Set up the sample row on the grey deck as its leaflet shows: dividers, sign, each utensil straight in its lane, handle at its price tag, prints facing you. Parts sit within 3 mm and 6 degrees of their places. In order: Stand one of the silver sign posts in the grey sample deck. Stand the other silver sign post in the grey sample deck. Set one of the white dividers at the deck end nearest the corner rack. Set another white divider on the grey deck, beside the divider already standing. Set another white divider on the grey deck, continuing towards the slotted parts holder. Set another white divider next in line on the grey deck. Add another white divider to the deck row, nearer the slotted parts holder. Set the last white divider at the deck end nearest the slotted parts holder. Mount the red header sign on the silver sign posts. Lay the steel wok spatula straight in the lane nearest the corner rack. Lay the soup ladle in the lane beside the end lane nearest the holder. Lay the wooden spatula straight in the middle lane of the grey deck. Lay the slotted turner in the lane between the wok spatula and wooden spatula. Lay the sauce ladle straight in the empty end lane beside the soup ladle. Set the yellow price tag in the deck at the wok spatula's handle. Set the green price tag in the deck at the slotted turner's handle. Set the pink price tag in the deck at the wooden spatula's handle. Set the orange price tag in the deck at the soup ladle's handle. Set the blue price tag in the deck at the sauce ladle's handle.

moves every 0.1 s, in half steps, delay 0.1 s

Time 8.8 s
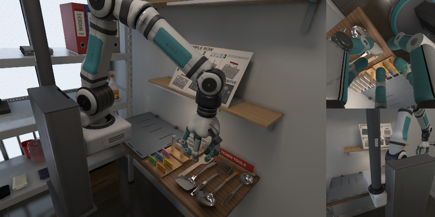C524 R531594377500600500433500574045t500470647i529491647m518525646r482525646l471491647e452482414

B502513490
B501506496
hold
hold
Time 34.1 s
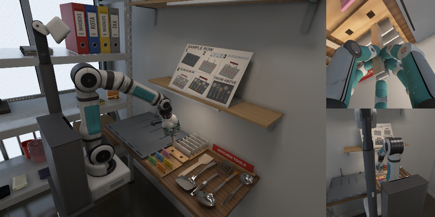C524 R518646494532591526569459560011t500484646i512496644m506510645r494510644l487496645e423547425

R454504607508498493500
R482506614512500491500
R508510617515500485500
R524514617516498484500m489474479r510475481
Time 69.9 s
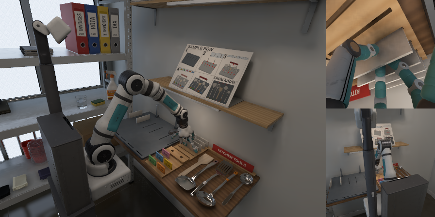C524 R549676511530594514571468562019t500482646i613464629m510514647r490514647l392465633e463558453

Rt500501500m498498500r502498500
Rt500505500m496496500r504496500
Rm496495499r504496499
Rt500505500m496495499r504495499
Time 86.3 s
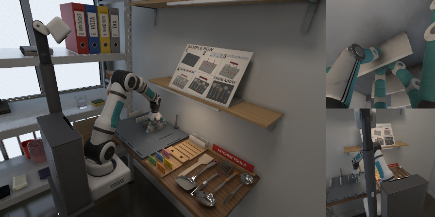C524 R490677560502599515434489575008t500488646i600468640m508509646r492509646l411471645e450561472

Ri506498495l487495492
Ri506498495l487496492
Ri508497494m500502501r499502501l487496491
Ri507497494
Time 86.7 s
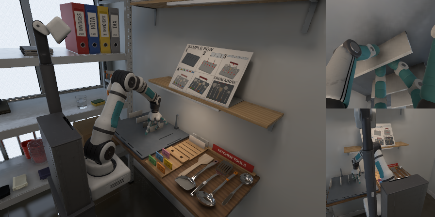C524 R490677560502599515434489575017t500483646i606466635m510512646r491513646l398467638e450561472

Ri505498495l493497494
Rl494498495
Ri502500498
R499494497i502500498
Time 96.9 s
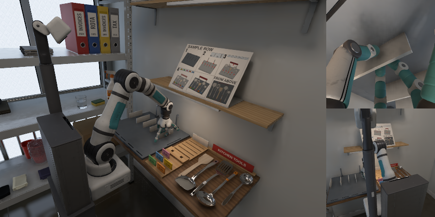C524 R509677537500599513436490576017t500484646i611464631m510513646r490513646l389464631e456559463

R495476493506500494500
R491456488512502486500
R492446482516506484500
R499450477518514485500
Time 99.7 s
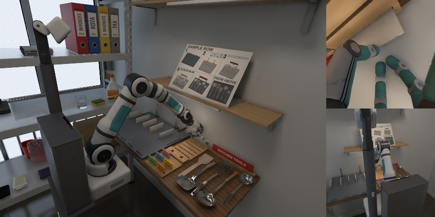C524 R570668528554576535558436550017t500484646i612464629m510513646r490513646l388463629e468562457

R504542500
R504534500
R503520499
hold
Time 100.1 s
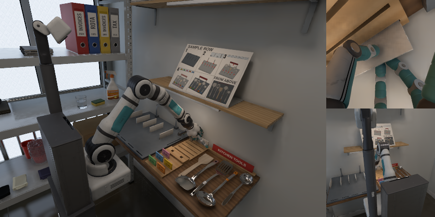C524 R571677529554576535558436550017t500484646i612464629m510513646r490513646l388463629e472565460

hold
Rt500501500m499499500r501499500
R498498499t500504500m497496500r503496500
hold
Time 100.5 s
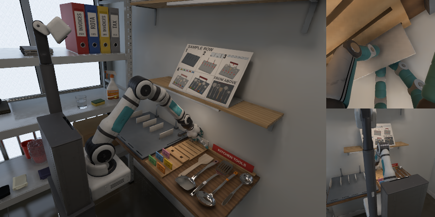C524 R571677529554576535558436550016t500484646i612464629m509513646r491513646l388463629e472565460

Rt500504500m497496500r503496500
Rt500499500m497496500r500500499
Rt500501499m499499499r501498499
Rt500507496i498500502m497495496r504494496l501500501
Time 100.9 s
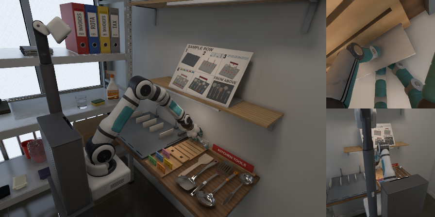C524 R571677529554576535558436550011t500486647i612464629m507510647r492511647l388463629e472565460

Rt500513493i494501505m494491493r508490494l503501503
Rt500516490i494502505m492489491r509488491l505502504
Rt500515491i494502505m492490492r508489492l506502505
Ri494502505l506502505
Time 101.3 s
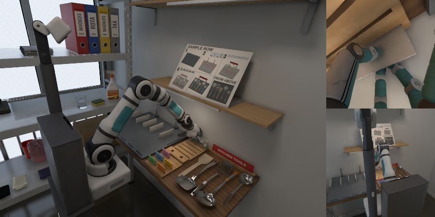C524 R571677529554576535558436551005t500488645i607465634m506508645r494508645l391465632e472565460

Ri494502505m492491493l506502505
Ri494502504l506502504
R501492498i494502504l506502504
R496478495i494502504l506502504
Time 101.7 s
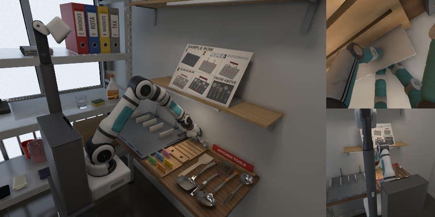C524 R570677529554577535558436550005t500488645i601468639m506508645r494508645l399467638e472565460

R485462490500498500500i494502504l506502504
R457460474497492501500i495501503l506502504
R431472459495486504500t500511493m492491493l506502503
R423484457495482504500l506502503
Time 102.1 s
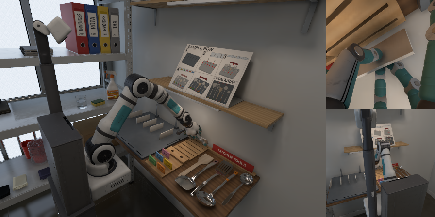C524 R566671527553577536557437552003t500491644i595469643m506507645r494507645l405469642e467561456

R428492460493478505500
R429496458493478505500
R417496452492476507500
R405496445489470508500
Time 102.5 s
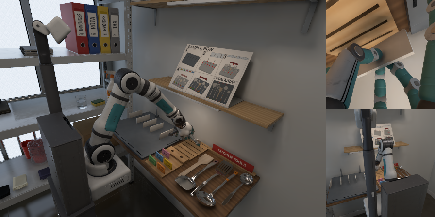C524 R548669517543581540549442565002t500490644i594469643m506506645r494507645l410471645e454553446

R398496441489468508500
R399496444489468508500
R415498460489464508500
R438500479485460506500
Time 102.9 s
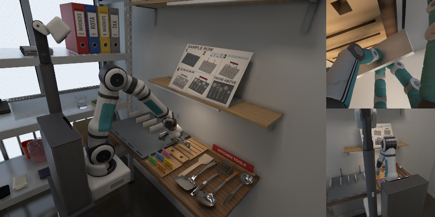C524 R526668505530586542535449579002t500490644i594469643m506506645r494507645l410471645e441548437

R465500497482456504500
R489498508481452501500t500510494m492491492
R501500514482450499500
R507500520483448497500
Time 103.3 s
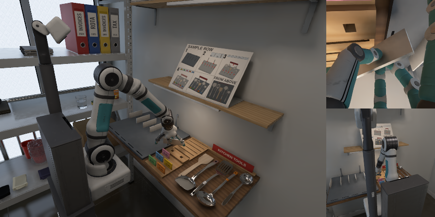C524 R519669505515591538506461592002t500490645i594469643m506506644r494507645l410471645e443549438

R509500525483448497500
R511500529483450497500
R515500531484450496500
R515500531484450496500
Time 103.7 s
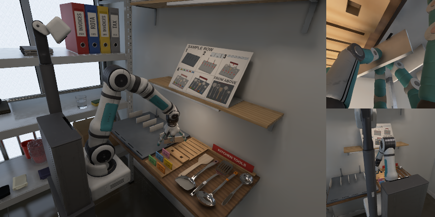C524 R520669510505595531474472592002t500490645i594469643m506506644r494506645l410471645e449551443

R512500532482452495500
R509500530484454496500
R501504530489468499500
R497510530496484500500
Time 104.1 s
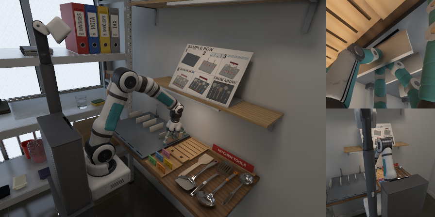C524 R523670518498598518438485577002t500490645i594469643m506506644r494506645l410471645e457555453

R494508519498494499500
R497500505m491491492
hold
hold
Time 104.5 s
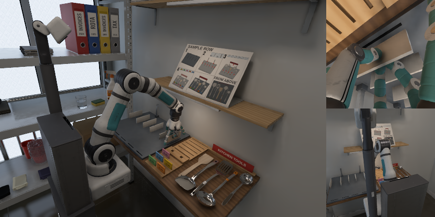C524 R522671522497599516435486575002t500490645i594469643m505506644r494506645l410471645e458556455

R500504496500504488500
R500510496498506478500
R500514496498504483500
R502516497
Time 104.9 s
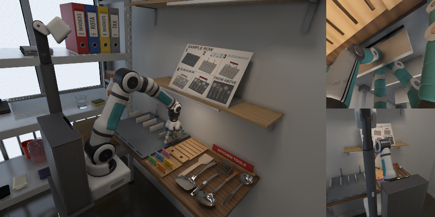C524 R523673521507599515436493577002t500490645i594469643m505506644r494506645l410471645e456555454

R501520498496500503500
R501518498494500506500t500508495m493493494r506494495
R501510498t500503498m497498498r502498498
Rt500499500m500501500r500501500
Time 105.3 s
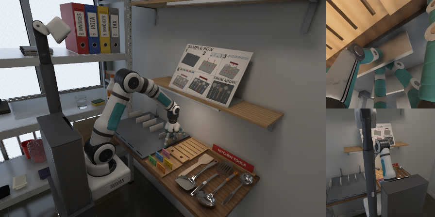C524 R523677521506599512436494577002t500490645i594469643m506506644r494506645l410471645e458557456

hold
Rm500501500r500501500
Rt500499500m500501500
Rt500497500m501502500r499502500
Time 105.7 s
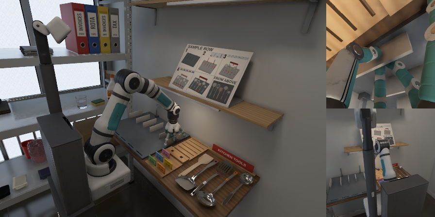C524 R523677521506599512436494577006t500488645i594469643m507508645r492508645l410471645e458557457

Rt500496499m502502499r498502499
Rt500497500i504499497m502504500r498503500l495498497
Rt500497501i511497493m503505501r498504501l486495492
Ri512496492r498504502l484495490
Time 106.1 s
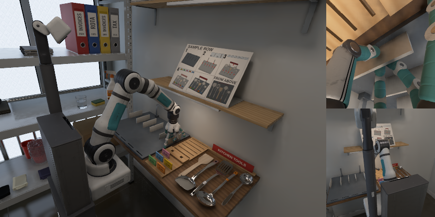C524 R523677521506599512436494577013t500484645i596469642m509510645r491511645l408470643e458557457

Rt500498501i512496491m502503501l485495490
Ri508497493m501502501r499502501l490497492
Ri506498494l494498495
Ri504499496l497499497
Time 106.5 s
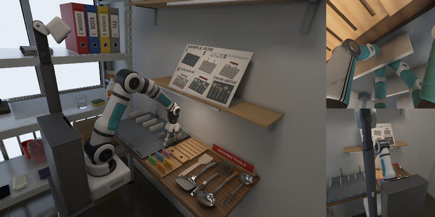C524 R523677521506599512436494577020t500482646i609464632m511514646r489514646l390464632e458557457

R499496497t500501500m499500500r501500500
R494478494507500492500t500502499i501500499m499499499r502498499l497499497
R491456488512500486500t500504498i499500501m498498498r503497498
R496444479518504485500t500502499i500500501m499499499r501498499
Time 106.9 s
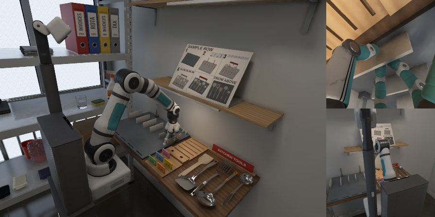C524 R523674521510598515436494577018t500483646i612464630m510514646r490513646l390464632e454554452

R508448470518512487500t500499501m500501501r499501501l497499497
R540468453517528498500t500496502i501500499m502502502r498503502
R569490438516542509500r498503501
R583500429516548513500l497499497
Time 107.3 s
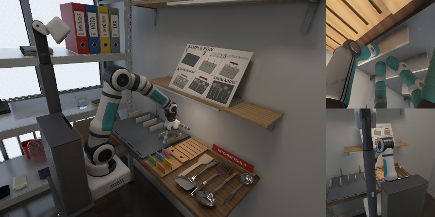C524 R528666514518595525448487584019t500482646i612464630m511514646r490514647l389464631e450551445

R583498429516550513500
R581498428516550513500
R582498431516550513500
R582500438517548511500
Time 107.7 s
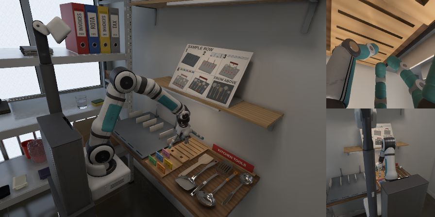C524 R546666499518594530484473595022t500481647i613464629m511515647r489515647l389464631e458553442

R584500448516544509500
R583500462516538504500
R585500471516534500500
R584502476516532500500
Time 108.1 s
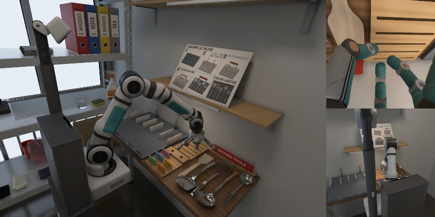C524 R563666490521591535513462592022t500481647i613464629m511515647r489515647l389464631e466556441

R586502481516532500500
R587502484515532497500
R585502483515532497500
R585500483517532498500
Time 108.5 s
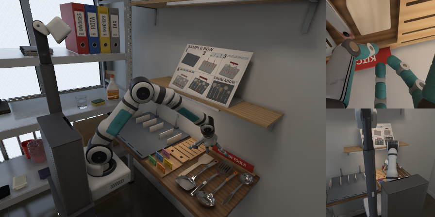C524 R584667485532586539536451579022t500481647i613464629m511515647r489515647l389464631e479564440

R587500484517532498500
R585502483517532498500
R580502483514530499500
R567500487513526498500
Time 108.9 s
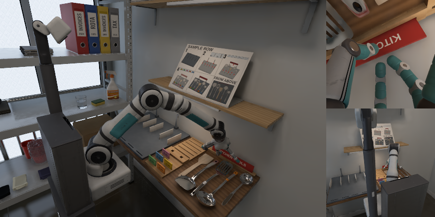C524 R604667482541581541553442562022t500481647i613464629m511515647r489515647l389464631e489572439

R548500492510518499500
R525498496505510498500
hold
hold
